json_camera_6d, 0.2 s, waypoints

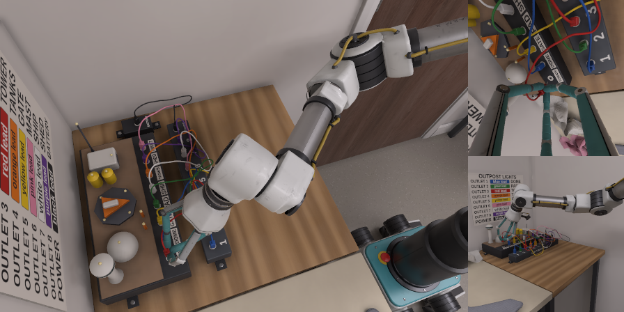R -127 193 693, -49 62 62, 71 69 -13, 2, tips 0 -11 198, 0 0 196, -9 7 199. Base. Camera 802, 5 -51 -86
{"arm": {"position": [-0.127, 0.193, 0.693], "rotation": [0.507, -0.378, 0.775, 0.711, 0.691, -0.128], "gripper": 0.002, "thumb": [0.000, -0.011, 0.198], "index": [0.000, 0.000, 0.196], "middle": [-0.009, 0.007, 0.199]}, "base": [0.000, 0.000, 0.000]}

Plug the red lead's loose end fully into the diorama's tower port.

{"arm": {"position": [-0.128, 0.199, 0.702], "rotation": [0.507, -0.372, 0.777, 0.708, 0.694, -0.130], "gripper": 0.000, "thumb": [0.000, -0.003, 0.195], "index": [-0.005, -0.003, 0.194], "middle": [0.002, -0.001, 0.194]}, "base": [0.000, 0.000, 0.000]}
